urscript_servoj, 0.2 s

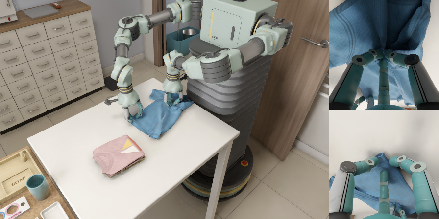R joints 83 23 -100 75 -113 85 -8, 564 -109 857, -4 11 -99, -82 -57 -3, 23, tips 0 -19 146, 17 10 147, -17 10 146. L joints 89 2 -111 108 105 -82 74, 361 -59 861, 0 -1 -100, -54 84 -1, 3, tips 0 9 147, 7 -5 148, -8 -6 147. Torso joints 391. Base. Camera 1035 640 1642, -51 -57 -65, -74 67 0
servoj([1.4424, 0.3990, -1.7513, 1.3124, -1.9652, 1.4898, -0.1366]) # right
rq_move(213) # right
set_thumb([0.000, -0.019, 0.146]) # right
set_index([0.017, 0.010, 0.147]) # right
set_middle([-0.017, 0.010, 0.146]) # right
servoj([1.5513, 0.0371, -1.9401, 1.8824, 1.8395, -1.4351, 1.2843]) # left
rq_move(250) # left
set_thumb([0.000, 0.009, 0.147]) # left
set_index([0.007, -0.005, 0.148]) # left
set_middle([-0.008, -0.006, 0.147]) # left
set_torso([0.391])
set_base([0.000, 0.000, 0.0000])

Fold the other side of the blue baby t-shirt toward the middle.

servoj([1.4402, 0.3993, -1.7509, 1.3112, -1.9645, 1.4882, -0.1374]) # right
rq_move(210) # right
set_thumb([0.000, -0.020, 0.147]) # right
set_index([0.019, 0.011, 0.148]) # right
servoj([1.5537, 0.1054, -1.9120, 1.9674, 1.7627, -1.3835, 1.3743]) # left
rq_move(198) # left
set_thumb([0.000, -0.017, 0.129]) # left
set_index([-0.025, 0.014, 0.119]) # left
set_middle([0.022, 0.013, 0.120]) # left
set_base([0.000, 0.000, 0.0003])
